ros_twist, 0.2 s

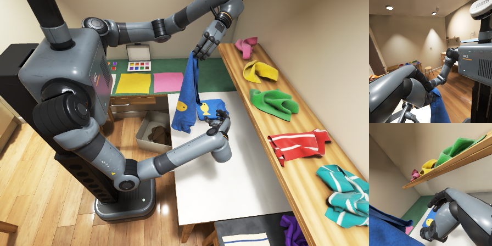R 570 -39 1101, -34 89 -31, 93 36 0, 51, tips 17 13 124, 27 81 125, 6 81 124, -16 82 121. L 482 55 1366, -55 -8 -83, 25 93 -26, 0, tips 16 -39 124, 24 -51 125, 6 -50 126, -13 -48 121. Base. Camera 328 -573 1721, 13 63 -77, 99 -14 5

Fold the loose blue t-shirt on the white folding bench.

right_twist: {linear: {x: -0.005, y: 0.130, z: -0.002}, angular: {x: -0.01, y: -0.01, z: 0.03}}
right_gripper: {position: 0.051}
right_thumb: {thumb_x: 0.000, thumb_y: 0.000, thumb_z: 0.000}
right_index: {index_x: 0.000, index_y: 0.000, index_z: 0.000}
right_middle: {middle_x: 0.000, middle_y: 0.000, middle_z: 0.000}
right_ring: {ring_x: 0.000, ring_y: 0.000, ring_z: 0.000}
left_twist: {linear: {x: 0.000, y: 0.000, z: 0.000}, angular: {x: 0.00, y: 0.00, z: 0.00}}
left_gripper: {position: 0.000}
left_thumb: {thumb_x: 0.000, thumb_y: 0.000, thumb_z: 0.000}
left_index: {index_x: 0.000, index_y: 0.000, index_z: 0.000}
left_middle: {middle_x: 0.000, middle_y: 0.000, middle_z: 0.000}
left_ring: {ring_x: 0.000, ring_y: 0.000, ring_z: 0.000}
cmd_vel: {linear: {x: 0.000, y: 0.000}, angular: {z: 0.00}}
